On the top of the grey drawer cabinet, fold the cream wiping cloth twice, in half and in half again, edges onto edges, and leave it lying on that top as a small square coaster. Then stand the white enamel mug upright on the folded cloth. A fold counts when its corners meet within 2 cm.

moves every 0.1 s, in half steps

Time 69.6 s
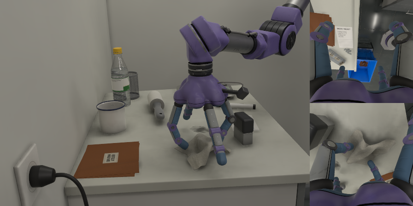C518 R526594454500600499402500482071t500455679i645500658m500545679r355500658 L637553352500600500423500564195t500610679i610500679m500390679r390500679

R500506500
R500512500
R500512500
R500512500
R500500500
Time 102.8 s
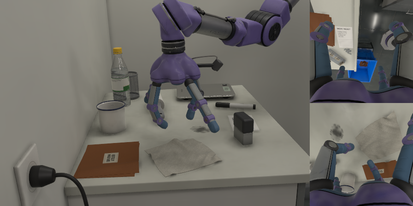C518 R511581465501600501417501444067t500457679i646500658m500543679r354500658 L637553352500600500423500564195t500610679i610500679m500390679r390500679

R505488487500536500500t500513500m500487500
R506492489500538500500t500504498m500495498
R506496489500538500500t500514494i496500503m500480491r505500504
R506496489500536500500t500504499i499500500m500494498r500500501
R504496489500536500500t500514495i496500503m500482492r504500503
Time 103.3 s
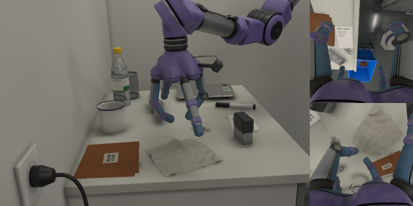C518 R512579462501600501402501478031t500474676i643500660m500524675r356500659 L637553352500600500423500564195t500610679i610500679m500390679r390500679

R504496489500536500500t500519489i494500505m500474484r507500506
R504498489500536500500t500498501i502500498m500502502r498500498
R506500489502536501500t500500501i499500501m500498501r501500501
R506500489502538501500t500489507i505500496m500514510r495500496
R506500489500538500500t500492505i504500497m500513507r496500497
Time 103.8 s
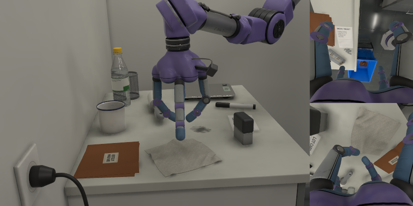C518 R513578459501600501401501512020t500478676i643500660m500517674r356500660 L637553352500600500423500564195t500610679i610500679m500390679r390500679

R503498491499536502500
R504500489499536502500
R506500489500536500500m500503501
R505500491500536500500
R503500491500536500500
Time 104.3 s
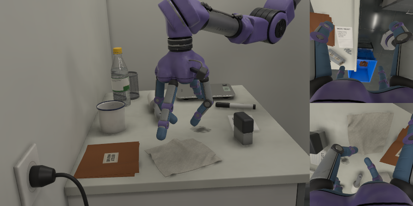C518 R514578456501600501410501544036t500472679i646500658m500527679r354500658 L637553352500600500423500564195t500610679i610500679m500390679r390500679

R504500489500536500500
R504498489502536501500
R506498489502536501500
R506498489500536500500
R505502491500536500500
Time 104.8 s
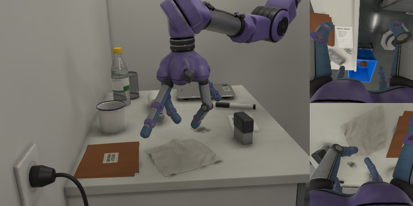C518 R516578454501600501429500571036t500472679i646500658m500527679r354500658 L637553352500600500423500564195t500610679i610500679m500390679r390500679

R503500491499536502500
R504500489499538502500
R506500489500538500500
R506500489500536500500
R503500492500528500500
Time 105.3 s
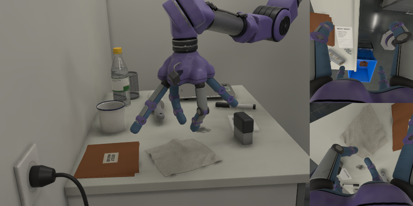C518 R517578451501600501454500589036t500472679i646500658m500527679r354500658 L637553352500600500423500564195t500610679i610500679m500390679r390500679

hold
hold
hold
R486502486499504502500
R471508475499510502500
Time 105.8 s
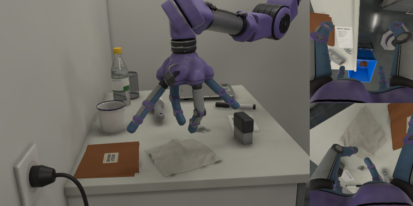C518 R515579449501600500462500592036t500472679i646500658m500527679r354500658 L637553352500600500423500564195t500610679i610500679m500390679r390500679

R468518472499510502500
R476532479499506502500
R488544487
R494548494499502502500t500498500m500502501
R498544499
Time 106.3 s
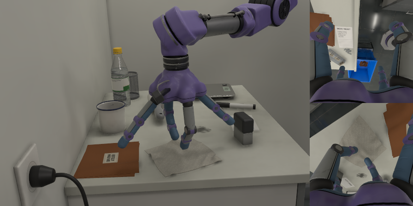C518 R511587445500600501466500594037t500472679i646500658m500528679r354500658 L637553352500600500423500564195t500610679i610500679m500390679r390500679

R500534500499500502500m500502500
R500526500
R501520498
R500512500
hold
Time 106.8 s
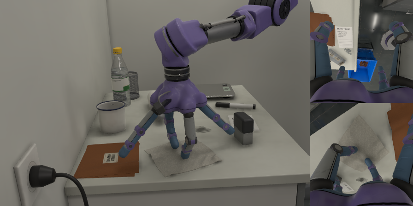C518 R511593445500600500466499594040t500470679i646500658m500530679r354500658 L637553352500600500423500564195t500610679i610500679m500390679r390500679

hold
hold
R500502500
R500506500
R500510500
R500512500
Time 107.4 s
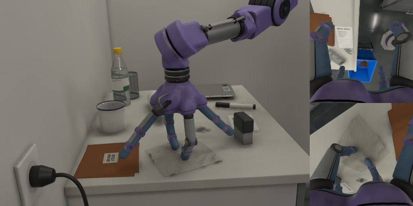C518 R511595445500600501466499594040t500470679i646500658m500530679r354500658 L637553352500600500423500564195t500610679i610500679m500390679r390500679

R498512499
R500514500
R500500500
Rt500498501
Rt500498501
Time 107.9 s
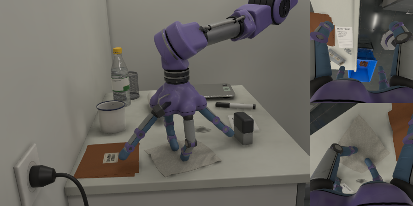C518 R510595445500600500466500594039t500471679i646500658m500529678r354500658 L637553352500600500423500564195t500610679i610500679m500390679r390500679

hold
Rt500498500
hold
R500500506500496500500t500496500m500503500
R499500515500488500500t500496501
R498502523500480500500t500498500
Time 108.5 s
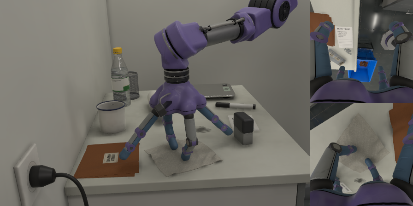C518 R510595447500600500461500592045t500467679i646500658m500531678r354500658 L637553352500600500423500564195t500610679i610500679m500390679r390500679

R500504525500478500500t500501500
R502504524501478498500
R502504524501478498500t500502499m500498499
R504504525501478498500t500504498i495500504m500493497r503500502
R510504525500480500500t500506498i493500506m500491497r508500507
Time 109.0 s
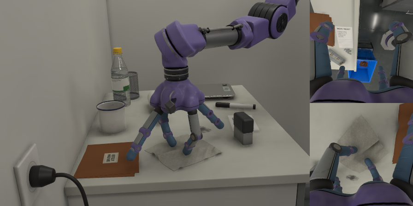C518 R511595453500600500444500583040t500470678i645500658m500529677r355500659 L637553352500600500423500564195t500610679i610500679m500390679r390500679

R514502522500480500500t500505498i492500506m500492497
R517502519500480500500i492500506m500496499r508500506
R519502517501482498500t500500501i492500506m500500501r508500506
R522502516501482498500t500498502i492500505m500503502
R523504514501484498500i492500505m500503502r505500503
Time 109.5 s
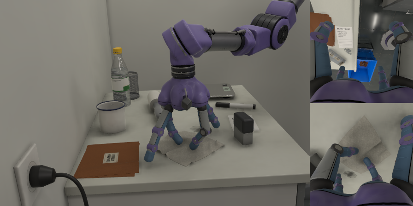C518 R516595458500600499430500571030t500474677i631500669m500524676r367500668 L637553352500600500423500564195t500610679i610500679m500390679r390500679

R523504514500484500500i497500502r501500500
R519504513500488500500i503500499m500502501r498500499
R510506508503492499500i506500496r496500497
R501506503503498499500t500497501i506500495m500502501r496500497
Ri506500495r494500495
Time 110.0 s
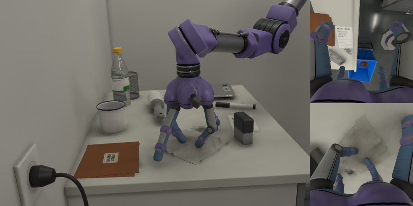C518 R519595460500600500424500566032t500474677i634500666m500525677r368500669 L637553352500600500423500564195t500610679i610500679m500390679r390500679

Rt500497502i506500496r490500492
Ri505500497m500503502r490500492
R502500501i503500498r493500494
R501492503t500498501i502500498m500501501
R502480505t500501500i498500501m500498499r497500498
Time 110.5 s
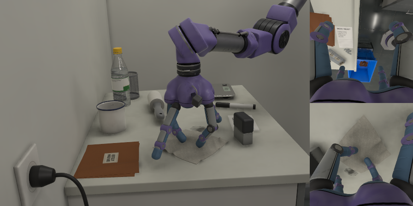C518 R519594460500600500425500566035t500472678i641500662m500526678r361500664 L637553352500600500423500564195t500610679i610500679m500390679r390500679

R506472508500502500500i496500503m500498499r498500499
R515478518500504500500t500499501i506500495m500503501r495500496
R520490526500506500500r495500495
R525498532500508500500i506500495
R525502532501508498500r497500497
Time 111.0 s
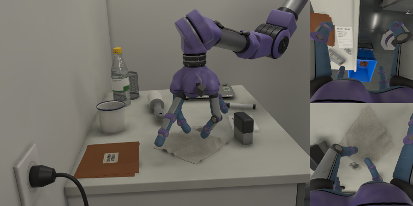C518 R524591466499600500428500569037t500472679i645500658m500528679r355500658 L637553352500600500423500564195t500610679i610500679m500390679r390500679

R523506531501508498500
R519512526503506499500t500497500m500502500
R511516517
R504518506
hold
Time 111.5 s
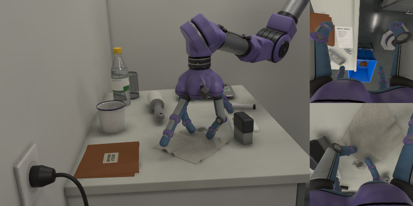C518 R527593470500600500430500572042t500469679i645500658m500530679r354500657 L637553352500600500423500564195t500610679i610500679m500390679r390500679

R500506500
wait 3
R501502498
R501506498
R500510500498502499500
R500512500
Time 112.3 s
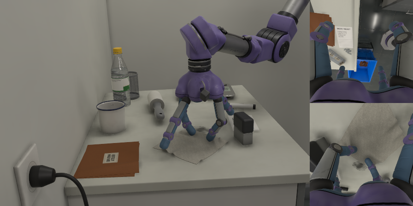C518 R527595470500600500430500572041t500470679i645500658m500530679r354500657 L637553352500600500423500564195t500610679i610500679m500390679r390500679

R500500500500500500500
Rm500501501
hold
hold
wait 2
Rt500503500m500497500
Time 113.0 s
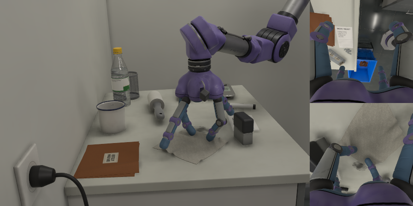C518 R527595470500600500430500572042t500469679i645500658m500530679r354500657 L637553352500600500423500564195t500610679i610500679m500390679r390500679

R499502502t500505500m500495500
R499504502t500505500m500495500
Rt500505500m500495500
Rt500505500m500495500
Rt500504500m500495500
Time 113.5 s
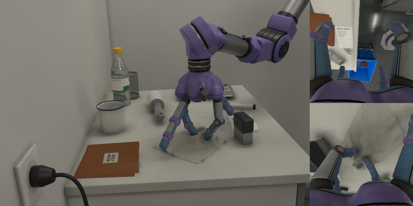C518 R527595470500600500430500572025t500478679i645500658m500522679r354500657 L637553352500600500423500564195t500610679i610500679m500390679r390500679

Rt500504500m500495500
Rt500504500m500496500
R500506500t500504500m500496500
Rt500504500m500496500
R502504501t500504501m500496501
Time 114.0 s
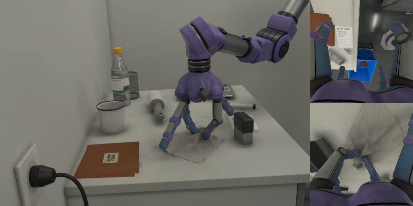C518 R527595470500600500430500572010t500485678i645500658m500515678r354500657 L637553352500600500423500564195t500610679i610500679m500390679r390500679

Rt500503501m500497501
Rt500504501m500496501
Rt500505500m500495500
Rt500505500m500495500
Rt500505500m500494501
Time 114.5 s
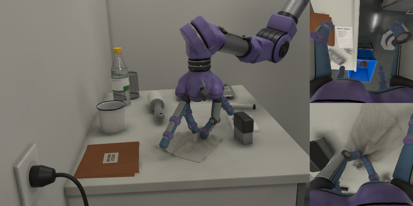C518 R527595470500600500430500572000t500490680i645500658m500510680r354500657 L637553352500600500423500564195t500610679i610500679m500390679r390500679

Rt500504498m500494497r501500501
R499506502t500510494i494500505m500487492r506500505
Rt500516491i492500506m500481488r508500506
R500504500i492500506r508500506
Ri492500506r508500506
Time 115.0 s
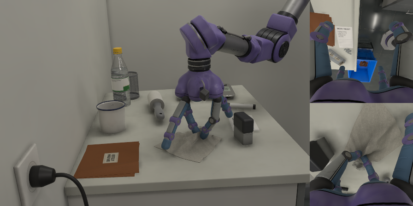C518 R527595470500600500430500572000t500491680i638500664m500510680r362500664 L637553352500600500423500564195t500610679i610500679m500390679r390500679

Ri492500505r508500505
Ri492500505r508500505
Ri492500505r508500505
Rt500513493m500482490
R501502503t500502496i504500498m500494494r496500498
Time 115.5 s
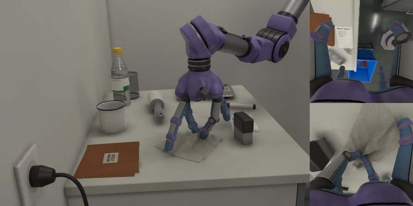C518 R527595470500600500430500572000t500491680i627500671m500510680r373500671 L637553352500600500423500564195t500610679i610500679m500390679r390500679

R501500503t500485500i513500492m500511498r485500490
R500498500t500482500i515500489m500519499r483500488
R498492499t500482500i513500490m500520501r488500491
R498486499t500492499m500512501r494500495
R496482494t500498499
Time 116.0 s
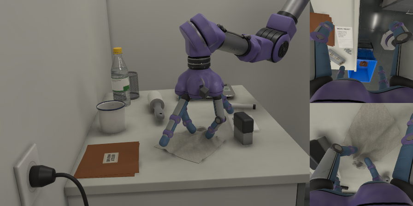C518 R527593470500600500430500572038t500471679i646500658m500528678r355500658 L637553352500600500423500564195t500610679i610500679m500390679r390500679

R488480481500498500500
R477484469
R467490461
R464496458
R463500455
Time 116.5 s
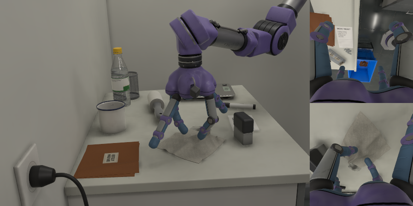C518 R521590463501600501430500571038t500471679i646500658m500529679r354500658 L637553352500600500423500564195t500610679i610500679m500390679r390500679

R465500456
R463500455
R464502458
R469510462
R476518471t500498500m500502500
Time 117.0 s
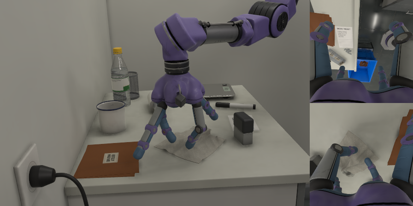C518 R511592451501600501430500571038t500471679i646500658m500529679r354500658 L637553352500600500423500564195t500610679i610500679m500390679r390500679

R487520483
R494516494
hold
hold
hold
